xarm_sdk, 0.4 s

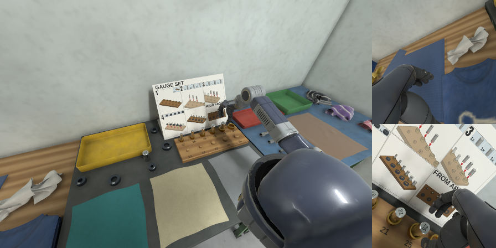R 481 -557 109, 0 0 -100, 97 -24 0, 46, tips 15 16 124, 24 77 125, 7 77 125, -10 40 66, -21 39 60. L 371 441 223, 0 0 -100, -98 -21 0, 96, tips 15 12 123, 21 -106 124, 4 -106 125, -13 -107 122, -28 -104 102. Base. Head -34 41. Camera 102 -47 601, 62 -42 -66, -56 -83 0
right.set_servo_cartesian([480.9, -557.4, 109.3, 179.7, 0.2, 76.4])
right.set_gripper_position(406)
right.move_thumb(15.2, 16.2, 124.0)
right.move_index(24.3, 77.0, 125.3)
right.move_middle(6.5, 77.0, 125.5)
right.move_ring(-9.8, 39.9, 66.1)
right.move_little(-21.4, 38.9, 59.7)
left.set_servo_cartesian([371.4, 441.3, 222.7, 179.9, 0.0, -78.1])
left.set_gripper_position(850)
left.move_thumb(15.1, 12.0, 123.1)
left.move_index(21.1, -105.7, 124.2)
left.move_middle(4.0, -106.2, 125.3)
left.move_ring(-12.5, -106.9, 121.5)
left.move_little(-28.1, -104.4, 102.2)
base.move(0.0, 0.0, 0.0)
head.move(-34.2, 41.4)

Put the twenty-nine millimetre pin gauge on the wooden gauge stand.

right.set_servo_cartesian([479.9, -552.5, 112.7, 179.8, 0.1, 76.4])
right.set_gripper_position(395)
right.move_thumb(15.2, 17.2, 124.0)
right.move_index(23.3, 76.0, 125.3)
right.move_middle(6.5, 76.0, 125.5)
right.move_ring(-9.8, 39.9, 66.2)
right.move_little(-21.0, 39.3, 58.9)
left.set_servo_cartesian([371.5, 441.2, 222.7, 179.9, -0.1, -78.1])
base.move(0.1, 0.0, 0.0)
